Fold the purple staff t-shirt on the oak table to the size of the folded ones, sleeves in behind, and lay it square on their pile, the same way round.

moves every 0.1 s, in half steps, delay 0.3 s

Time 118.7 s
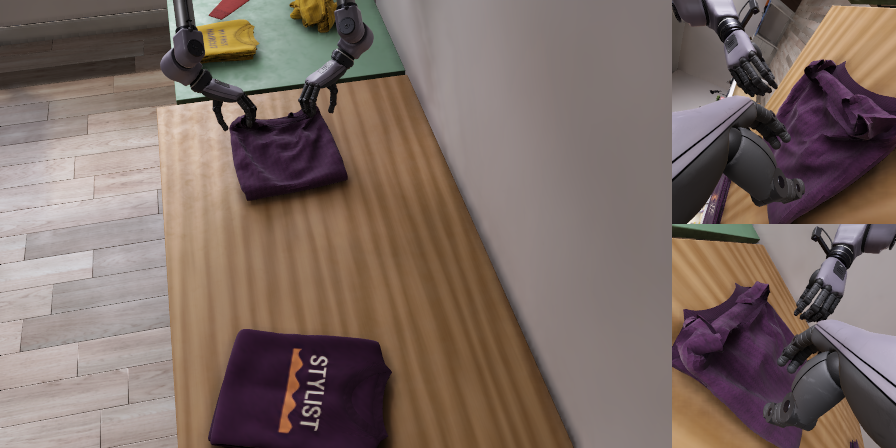C549 R432817608517592466597491524050t515515624i523579626m505579626r486579622l465580609e397719674 L488818622500592460594514531049t515485624i523421625m505421625r486421621l465420610e497716697

R514478400502506504500 L529478393500494500500
R513476406502506504500 L530474399500494500500
R513474406502508504500 L532470396500494500500
R513470408502510504500 L532466396500494500500
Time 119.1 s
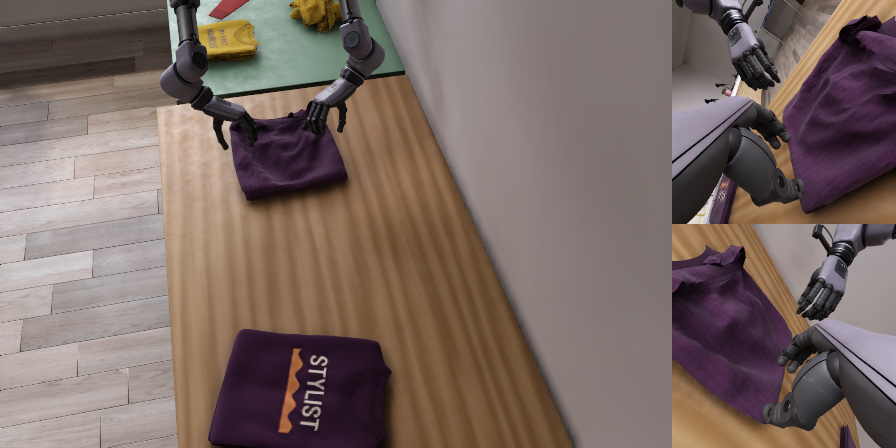C549 R435813586514593466597493521050t515514624i523579626m505579626r486580622l465580609e401725661 L494815599500592460593515535049t515485624i523421625m505421625r486421621l465420610e500723684

R511466410504510504500 L530464400500492500500
R511464412504510504500 L530460402500492500500
R510462415504512504500 L531456404500492500500
R510458419505512506500 L533452404500490500500
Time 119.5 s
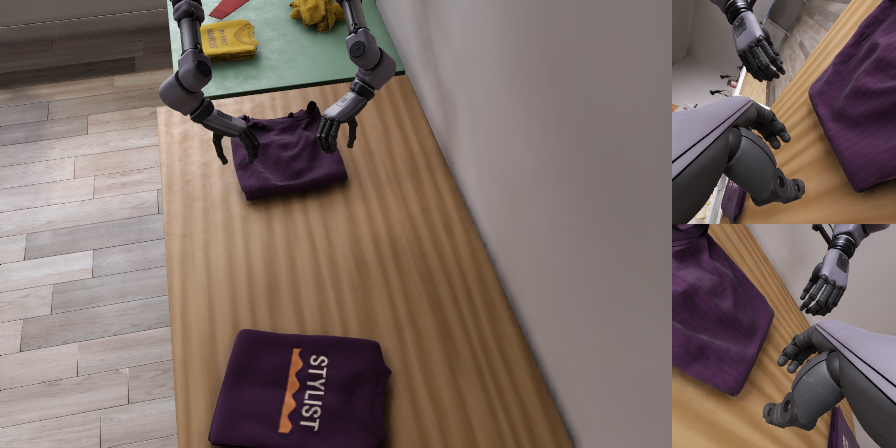C549 R437807566509594467599495515050t515514624i523579626m505579626r486580622l465580609e405729648 L501807577502592460591515539049t515485624i523421625m505421625r486421621l465420610e502728670

R510454419505514506500 L531448404500488500500
R510454423504516504500 L531446410500488500500
R509452425506516503500 L531440410500488500500
R509450427506516503500 L532438414500488500500
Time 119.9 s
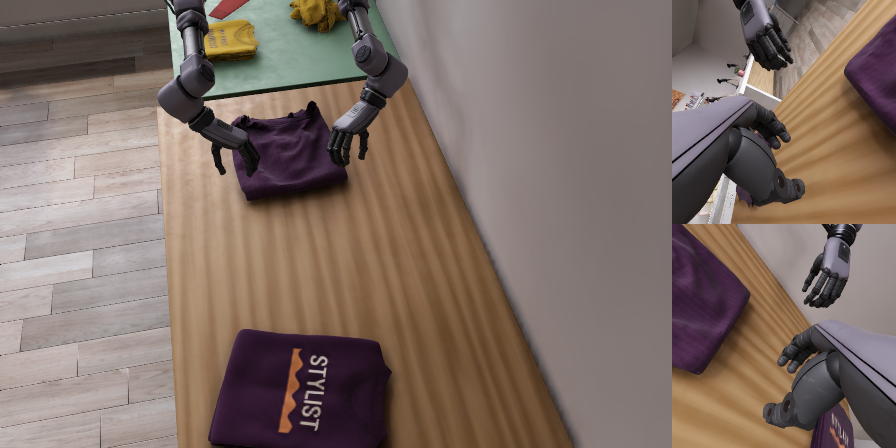C549 R439797546502596471600499504050t515514624i523579626m505579626r486580622l465580609e409731635 L509796554505592461587515547049t515485624i523421625m505421625r486421621l465420610e505730656

R507450431504518504500 L530436417500488500500
R507446433504518502500 L530430419500486500500
R509444433506518501500 L530426419498486502500
R509440433508522501500 L528426421500484502500
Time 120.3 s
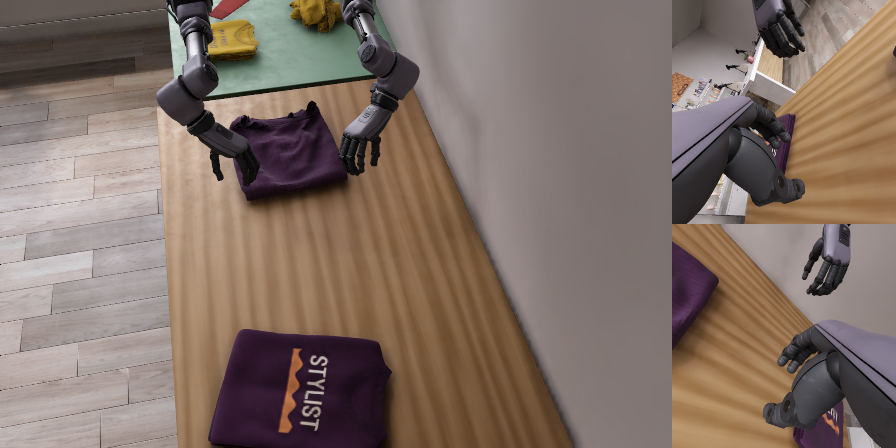C549 R440787532497597474600501492050t515514624i523579626m505579626r486580622l465580609e413730622 L515784537508592462583515553049t515485624i523421625m505421625r486421621l465420610e508730641

R510440437508524503500 L528426423502482502500
R510438437512528503500 L524426421507480505500
R514436436514532501500 L522428419509480507500
R514436440516532500500 L519434424513480507500
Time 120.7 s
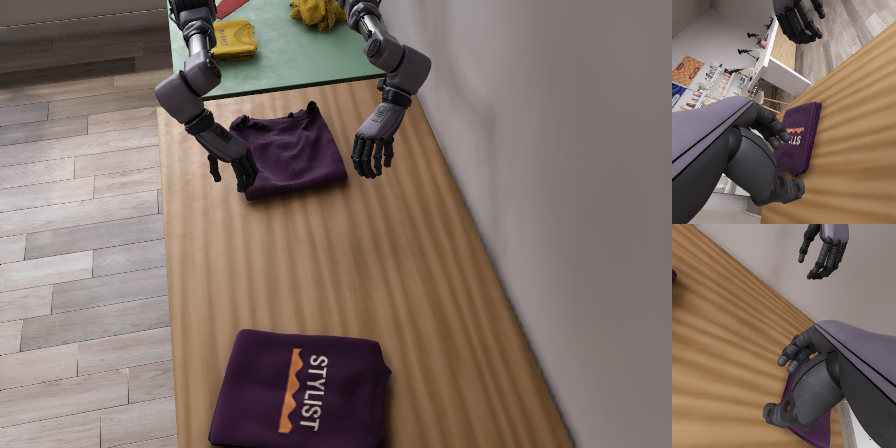C549 R442775518492598481597503477050t515514624i523579626m505579626r486580622l465580609e418727609 L521768520511593464576516563049t515485624i523421625m505421625r486421621l465420610e511727626

R515442450518532502500 L511444433515478509500
R516448454518534502500 L506450439515478509500
R518450458518534502500 L505456445517480508500
R519454466520534502500 L499462452519480508500
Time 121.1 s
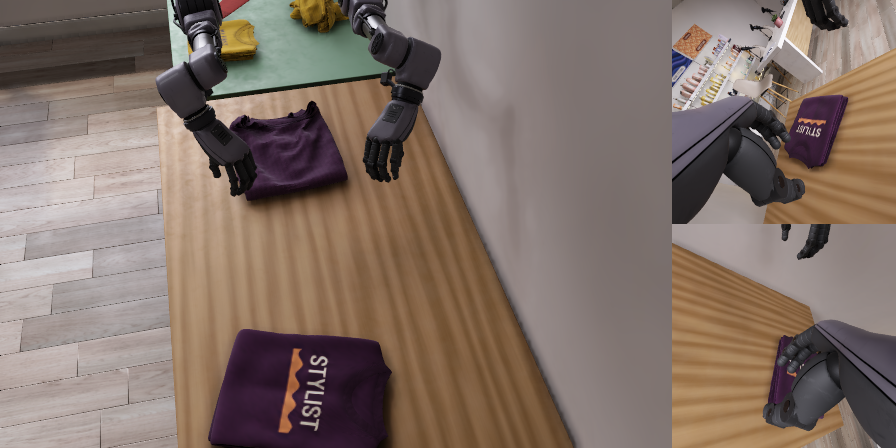C549 R445762506489599495589508455050t515514624i523579626m505579626r486580622l465580609e423721595 L525754504510596474564513576049t515485624i523421625m505421625r486421621l465420610e513719608

R519456470518534502500 L496466456521480508500
R517458472518534502500 L492468463521480506500
R520458474518534502500 L491468467521480506500
R520460478517532504500 L489470471521482506500
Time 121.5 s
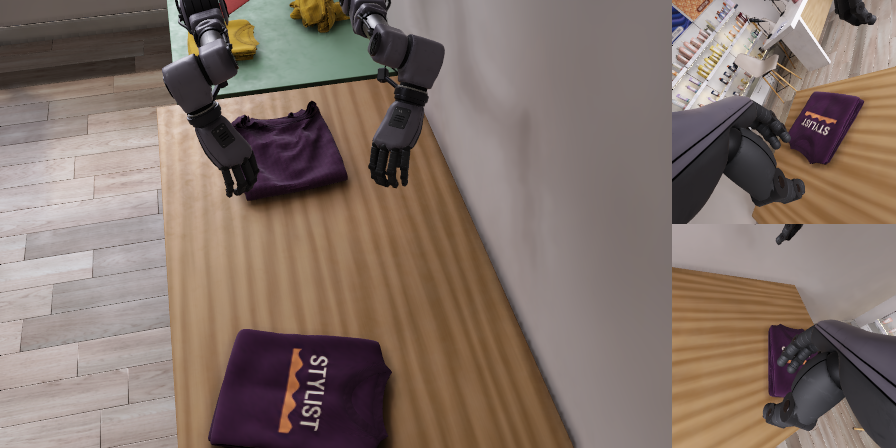C549 R449750498489598515572519433050t515514624i523579626m505579626r486580622l465580609e428713584 L524745493506599492549504587049t515485624i523421625m505421625r486421621l465420610e513709594

R520462482517532504500 L487472475520482504500
R520462482517534504500 L486472479520482502500
R519462484517536506500 L484470481522482502500
R521462486515534507500 L487470487522482500500
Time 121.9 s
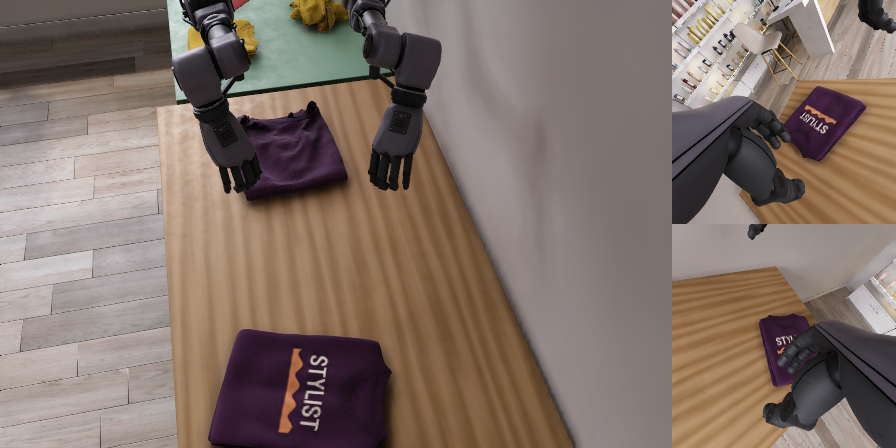C549 R453743494491595529556528422050t515514624i523579626m505579626r486580622l465580609e433705576 L522739488503600507538493592049t515485624i523421625m505421625r486421621l465420610e512698583

R521462488513534507500 L485470491522480498500
R517462488513534509500 L485470495522480498500
R517462490513534509500 L488468497520480496500
R519462492511534509500 L488466501520482494500
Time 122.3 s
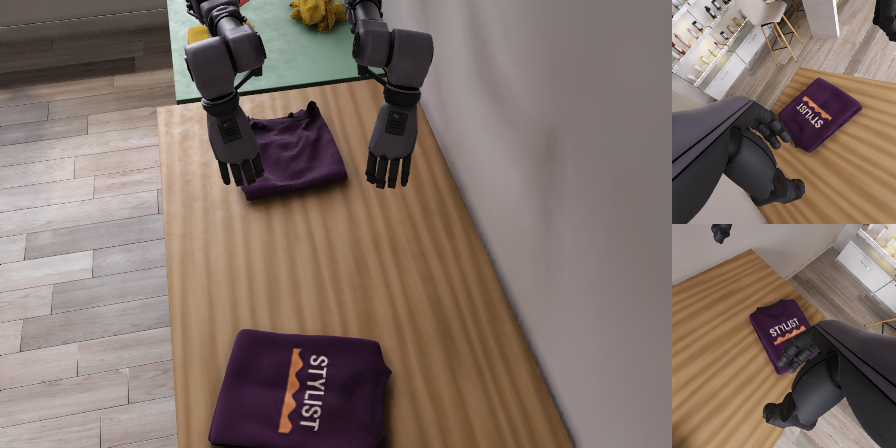C549 R457734491496591541532540414050t515514624i523579626m505579626r486580622l465580609e437696569 L519732486501597524525477594049t515485624i523421625m505421625r486421621l465420610e511685575

R517464492509534511500 L488466505519482492500
R513470493507530509500 L492470505515484492500
R510478497503520506500 L494480505510488495500
R506490499502510504500
